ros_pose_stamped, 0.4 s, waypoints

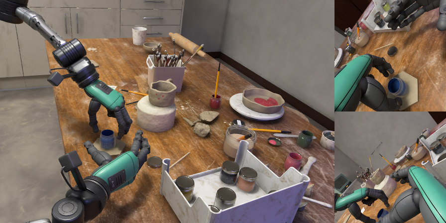R 511 -166 115, 10 99 -5, 99 -9 9, 96, tips 15 -12 123, 21 106 124, 4 107 125, -12 107 121, -28 103 103. L 523 -40 59, 0 -1 -100, -81 58 -1, 54, tips 15 -12 124, 24 -81 125, 7 -81 126, -10 -41 64, -21 -39 58. Camera 378 -706 506, 37 79 -49, 92 -38 9
right_pose: {position: {x: 0.5106, y: -0.1662, z: 0.1146}, orientation: {x: -0.515, y: -0.511, z: -0.529, w: 0.440}}
right_gripper: {position: 0.0960}
right_thumb: {thumb_x: 0.0151, thumb_y: -0.0119, thumb_z: 0.1229}
right_index: {index_x: 0.0214, index_y: 0.1055, index_z: 0.1243}
right_middle: {middle_x: 0.0035, middle_y: 0.1065, middle_z: 0.1252}
right_ring: {ring_x: -0.0123, ring_y: 0.1067, ring_z: 0.1214}
right_little: {little_x: -0.0280, little_y: 0.1029, little_z: 0.1031}
left_pose: {position: {x: 0.5230, y: -0.0395, z: 0.0589}, orientation: {x: 0.458, y: -0.889, z: 0.005, w: 0.000}}
left_gripper: {position: 0.0542}
left_thumb: {thumb_x: 0.0150, thumb_y: -0.0122, thumb_z: 0.1242}
left_index: {index_x: 0.0239, index_y: -0.0813, index_z: 0.1254}
left_middle: {middle_x: 0.0066, middle_y: -0.0815, middle_z: 0.1256}
left_ring: {ring_x: -0.0098, ring_y: -0.0405, ring_z: 0.0635}
left_little: {little_x: -0.0210, little_y: -0.0387, little_z: 0.0583}

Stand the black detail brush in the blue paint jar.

right_pose: {position: {x: 0.5108, y: -0.1662, z: 0.1147}, orientation: {x: -0.515, y: -0.511, z: -0.529, w: 0.440}}
right_gripper: {position: 0.0959}
right_thumb: {thumb_x: 0.0151, thumb_y: -0.0120, thumb_z: 0.1229}
right_index: {index_x: 0.0214, index_y: 0.1048, index_z: 0.1246}
right_middle: {middle_x: 0.0036, middle_y: 0.1067, middle_z: 0.1252}
right_ring: {ring_x: -0.0123, ring_y: 0.1073, ring_z: 0.1212}
right_little: {little_x: -0.0284, little_y: 0.1044, little_z: 0.1019}
left_pose: {position: {x: 0.5226, y: -0.0396, z: 0.0885}, orientation: {x: 0.458, y: -0.889, z: 0.005, w: 0.000}}
left_gripper: {position: 0.0702}
left_thumb: {thumb_x: 0.0149, thumb_y: -0.0042, thumb_z: 0.1242}
left_index: {index_x: 0.0239, index_y: -0.0894, index_z: 0.1254}
left_middle: {middle_x: 0.0066, middle_y: -0.0896, middle_z: 0.1255}
left_ring: {ring_x: -0.0098, ring_y: -0.0405, ring_z: 0.0661}
left_little: {little_x: -0.0206, little_y: -0.0388, little_z: 0.0589}
